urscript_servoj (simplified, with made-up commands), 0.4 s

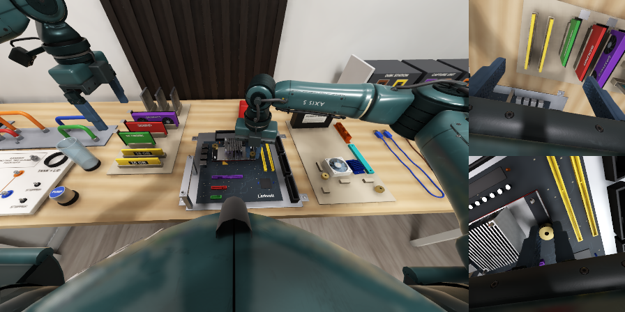R joints 88 25 -92 99 -93 88 84, 438 -61 45, 0 0 -100, -16 -99 0, 19. L joints 108 59 -92 96 101 -102 -50, 460 317 191, 0 0 -100, 100 3 0, 110. Torso joints 285. Base. Head 0 50. Camera 106 0 428, 64 0 -77, 0 -100 0
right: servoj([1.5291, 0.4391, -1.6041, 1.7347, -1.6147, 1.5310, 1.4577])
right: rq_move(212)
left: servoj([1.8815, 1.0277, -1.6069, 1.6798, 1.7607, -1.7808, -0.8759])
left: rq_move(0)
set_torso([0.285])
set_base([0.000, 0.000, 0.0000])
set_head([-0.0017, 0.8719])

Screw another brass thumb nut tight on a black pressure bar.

right: servoj([1.5174, 0.4409, -1.5939, 1.7364, -1.6297, 1.5344, 2.3290])
right: rq_move(226)
left: servoj([1.8783, 1.0295, -1.6085, 1.6821, 1.7585, -1.7766, -0.8759])
set_torso([0.287])
set_base([0.000, 0.000, 0.0001])
